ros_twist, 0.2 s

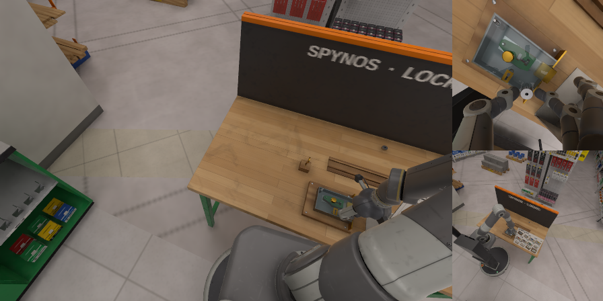R 362 -211 926, 0 0 -100, 44 -90 0, 29, tips 0 -28 176, 30 97 175, 0 24 178, -30 97 175. Base. Head 17 58. Camera 6 177 1735, 51 16 -84, 29 -96 0

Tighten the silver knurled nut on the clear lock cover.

twist: {linear: {x: -0.003, y: 0.002, z: 0.002}, angular: {x: 0.00, y: 0.00, z: 0.47}}
gripper: {position: 0.032}
thumb: {thumb_x: 0.000, thumb_y: 0.000, thumb_z: 0.000}
index: {index_x: 0.000, index_y: 0.073, index_z: -0.044}
middle: {middle_x: 0.000, middle_y: 0.000, middle_z: 0.000}
ring: {ring_x: 0.000, ring_y: 0.073, ring_z: -0.046}
cmd_vel: {linear: {x: 0.000, y: 0.000}, angular: {z: 0.00}}
head: {pan: 0.00, tilt: 0.00}
